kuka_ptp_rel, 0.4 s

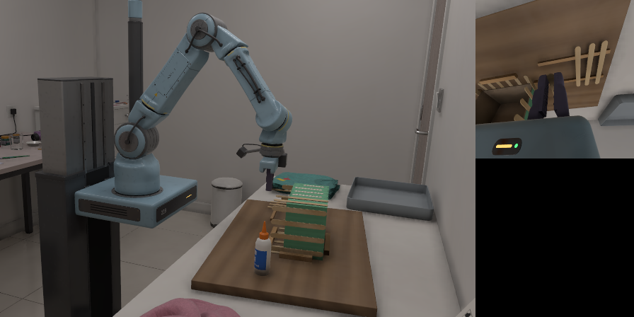R joints -6 30 -14 112 -1 46 -33, 520 -35 112, -1 0 -100, -13 99 0, 10. Torso joints 536. Base. Camera 823 -1197 451, -32 92 -22, 94 34 4

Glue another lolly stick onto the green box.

PTP_REL {A1 4.66, A2 -1.92, A3 -2.87, A4 -8.71, A5 -4.35, A6 12.73, A7 -8.75}
GRIP(0.0)
